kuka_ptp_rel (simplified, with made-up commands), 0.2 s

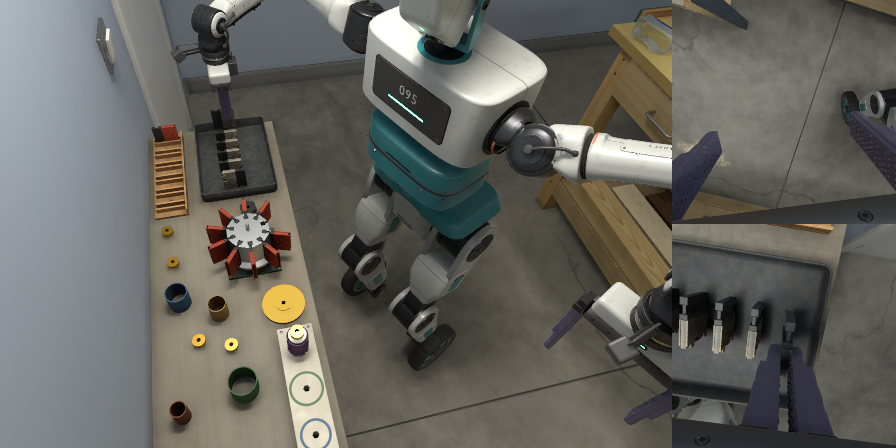R joints 103 94 -101 118 -89 93 -131, 327 -446 954, -1 0 -100, -41 -91 0, 8. L joints 35 119 -25 100 116 -99 -3, 275 549 1127, 0 0 -100, 0 -100 0, 128. Torso joints 380. Base. Camera 740 494 1812, -39 -45 -80, -79 62 4

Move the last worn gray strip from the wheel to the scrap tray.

R: PTP_REL {A1 -2.89, A2 -0.08, A3 -2.02, A4 -0.07, A5 -2.15, A6 -4.40, A7 0.04}
R: GRIP(0.0)
